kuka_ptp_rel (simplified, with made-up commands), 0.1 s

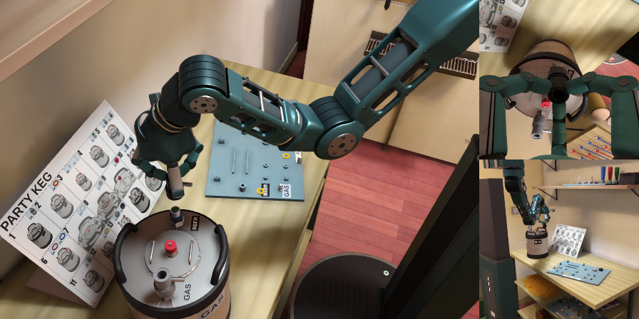R joints -30 34 97 -20 -95 -157, 534 214 1123, 0 -1 -100, -100 2 0, 22, tips 0 -20 135, 16 9 135, -17 10 136. Torso joints 839. Base. Camera 321 665 1705, 14 -67 -73, -98 -20 0

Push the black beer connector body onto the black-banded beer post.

PTP_REL {A1 -0.43, A2 0.18, A3 -0.72, A4 0.83, A5 0.76, A6 -0.80}
GRIP(6.8)
